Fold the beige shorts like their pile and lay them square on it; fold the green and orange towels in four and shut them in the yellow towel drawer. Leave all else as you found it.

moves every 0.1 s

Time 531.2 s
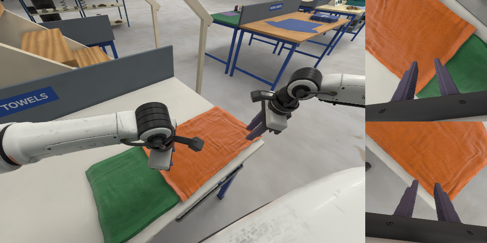C545 R568612348489597522525482595035e632531286 L493612321504595530489530405036e420543274 E476546

R487500506500497500500 L490500498500497501500 B500500485
R486500505500497500500 L490500498500497500500 B500500483
R486500505500497500500 L489500498500497500500 B500500482
R486500506500497500500 L488500498500497500500 B500500481
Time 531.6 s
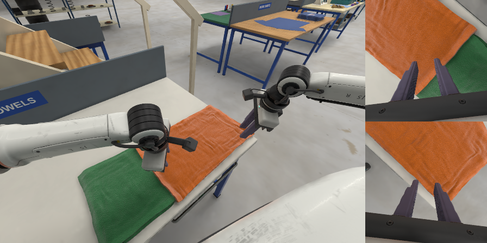C545 R563612350488597521520482596035e630535291 L488612320502595530493530405036e417542272 E476546

R484500507501497500500 L488500497499496500500 B500500481
R482500506500496500500 L487500496499496500500 B500500480
R481500506500496500500 L486500496500496500500 B500500479
R482500506500496500500 L485500496500496500500 B500500478
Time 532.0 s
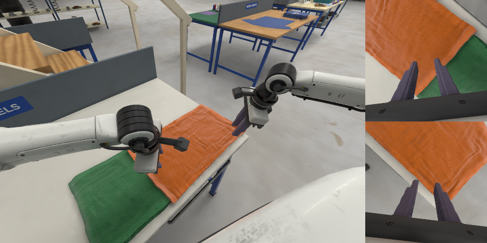C545 R555612353486597521515481597035e626541297 L483612319501595530499530405036e413542270 E476546

R481500506500496500500 L486500496500496500500 B500500478
R479500506500496500500 L485500496500496500500 B500500477
R479500506500496500500 L485500495500496500500 B500500476
R479500506500495500500 L484500494500495500500 B500500476
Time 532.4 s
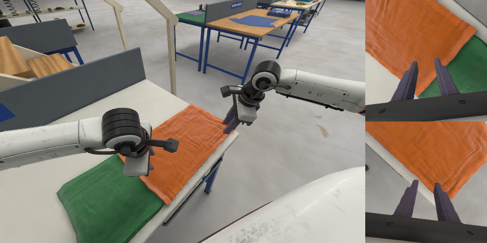C545 R546612355485597519509482598035e620547303 L476612317499595530504530405036e408542267 E476546

R478500505501495500500 L484500493500495500500 B500500476
R476500505501495500500 L484501494500495500500 B500500476
R476500505500496500500 L484501494500495500500 B500500476
R477500504500496500500 L484500493500496500500 B500500475
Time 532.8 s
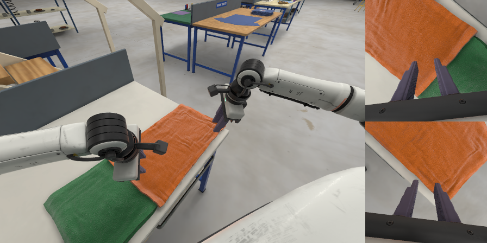C545 R536612358484597519502481598035e613552309 L469612314497595530512530405036e403542263 E476546

R477500504500495500500 L484500492499495500500 B500500475
R476500503500495500500 L484500492499495500500 B500500475
R475500503500495500500 L484500492500495500500 B500500475
R475500502500495500500 L484500492500495501500 B500500476
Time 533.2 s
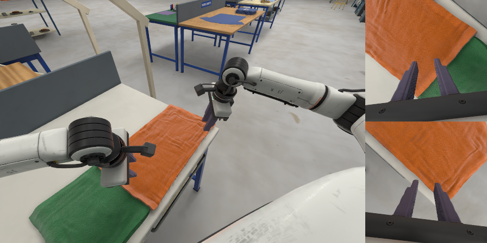C545 R526612359483597517494481598035e605555315 L462612310495595529519530406036e398542259 E476546

R476500502500495501500 L484500491500495501500 B500500476
R476500502500495501500 L484500491500495500500 B500500476
R477500501500495500500 L485500491500495500500 B500500476
R477500501500495500500 L485500491500495500500 B500500477
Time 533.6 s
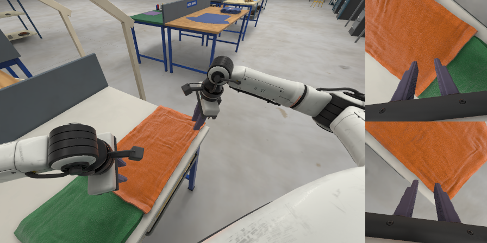C545 R515612360481597516487482597035e596558320 L455612306492595529526530408036e393542254 E476546

R477500500501495500500 L485500491500496500500 B500500477
R477500500501496500500 L486500490500496500500 B500500478
R477500499500496500500 L487500490500495500500 B500500479
R478500499500496500500 L487500491499495500500 B500500480
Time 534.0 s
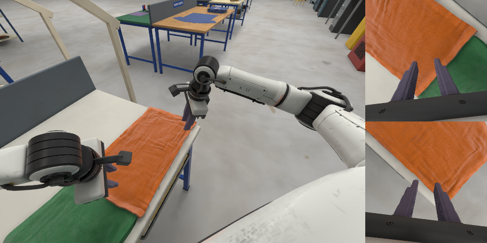C545 R505612359480597515480481596035e588559323 L449612302490595529532530410036e389542248 E476546

R479500499500495500500 L487500491499496500500 B500500480
R480500499500496500500 L488500491500496500500 B500500480
R480500498500496500500 L489500491500496500500 B500500481
R481500498500496500500 L490500491500496500500 B500500483
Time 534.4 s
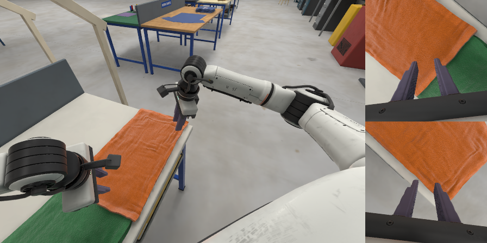C545 R496612359480597513474482595035e580560325 L444612298489595528537530412036e386542244 E476546

R482500498500496501500 L490500491500496500500 B500500484
R482500498500497501500 L490500491500497500500 B500500485
R484500498500497500500 L491500492500497500500 B500500486
R485500497500497500500 L491500493500497500500 B500500487
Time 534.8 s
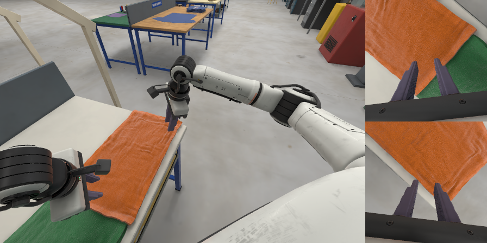C545 R489612358478597512469482593035e573560326 L440612294488595527542530414036e383542239 E476546

R486500497500497500500 L492500493500497501500 B500500488
R487500498501497500500 L493500493499497501500e497497495 B500500489
R489500498 L494500493499497500500e496495494 B500500490
R490500498500498500500 L495500494 B500500492
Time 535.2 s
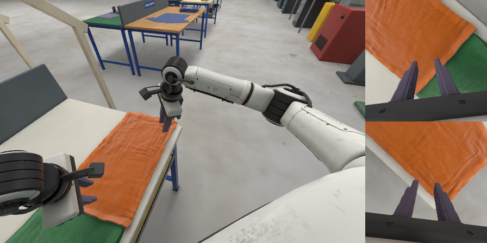C545 R483612357478597512465481592035e568560327 L437612291486595526546530416036e381541236 E476546

R490500498500498500500 L495500495500498500500 B500500493
R491499498500498500500 L495500496 B500500494
R493500498 L496501496500499500500 B500500496
R495500499500499500500 L497501497500499500500 B500500497
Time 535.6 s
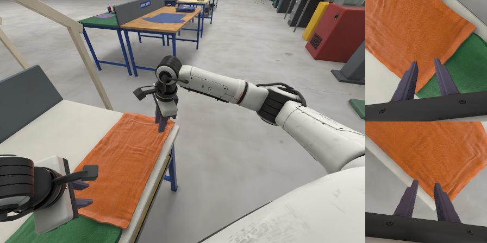C545 R479612356478597511463481591035e565560327 L435611289485595526547530417036e380540233 E476546

R495500499500499500500 L498500497500499500500
L499500498500499500500
R497500499 L499500498
R498500500500499500500
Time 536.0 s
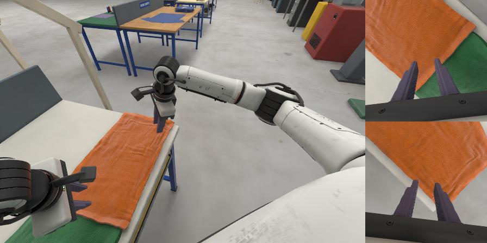C545 R478612355478597511462481591035e564560327 L434612288485595526549530418036e380540232 E476546

R499500500
L499500500
hold
hold
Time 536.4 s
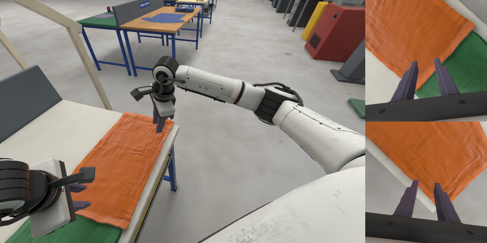C545 R477612355478597511461481590035e563560328 L434612288485595526549530418036e380540232 E476546

R499500497499503500500 L495500508499503501500
R499500494499505499500 L490500517497506502500
R498501492498506499500 L488501521497507502500
R498501492498507499500 L488501522497507502500
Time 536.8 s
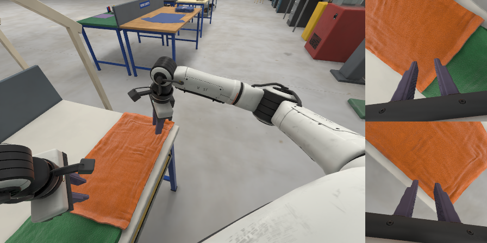C545 R477612353479597510467483593035e562560327 L430612294485596524542528414036e380540233 E476546

R498501491498507499500 L487501523496508502500
R498501490498508499500 L486501525496509503500
R498502489497509499500 L485502528496510503500
R497503489497509499500 L485502529496511503500
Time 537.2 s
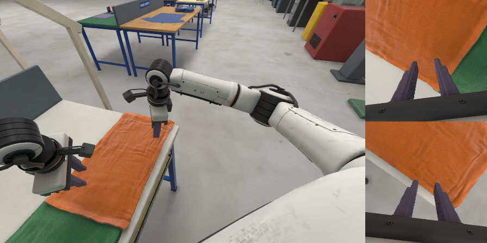C545 R476612349482598509478487597035e560561327 L424612305484597519529523407036e382539238 E476546

R497504489497510499500 L485503531495512504500
R497504488497511499500 L485504532495512504500
R496505488497512499500 L485505534495512504500
R496506488497512499500 L486505535495513504500
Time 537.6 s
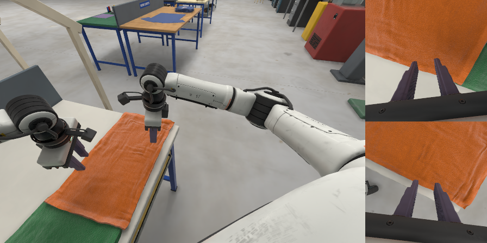C545 R475614344485599508494491599035e557562326 L417614319482597514511516402036e388538247 E476546

R496506488496512499500 L487506534494514505500
R496506488496511499500 L489507534494514505500
R496507489497511498500 L491507533495512504500
R496509489497510498500 L492508532496511504500
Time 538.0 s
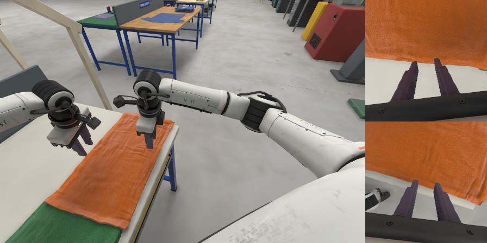C545 R473617339488599505512496599035e554565325 L412617333479597509491507401036e398539259 E476546

R496513489498508499500 L493513532497509503500
R496517490498506500500 L495517532498507503500
R495520492499505500500 L496519527498506502500
R497521494499504499500 L497520520498506502500
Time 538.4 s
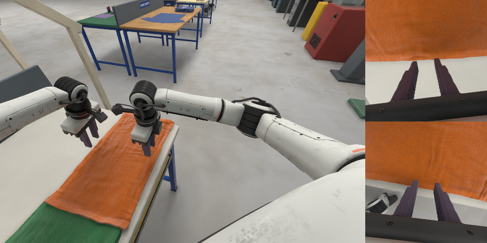C545 R471624334490599503522499598035e552568323 L410624346476597506479501402036e412544269 E476546

R498520496499503500500 L498520512499504502500
R499520499 L499520505
R500520500500501500500 L499520502501501501500
R500519500 L499520500
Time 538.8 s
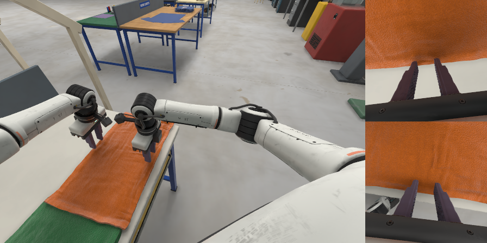C545 R470633334490599503525500597035e551572321 L409632349475597506475500403036e419549273 E476546

R500512500 L500513500
R500504500
hold
hold
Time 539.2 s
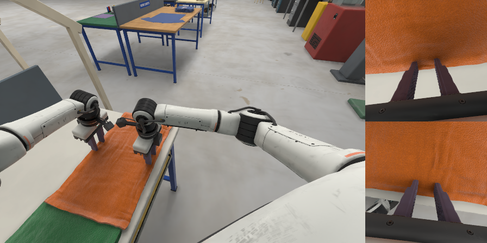C545 R471636334490599503525500597035e551573321 L409636349475597507475500403036e420551273 E476546

hold
hold
L500499500
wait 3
R500501500
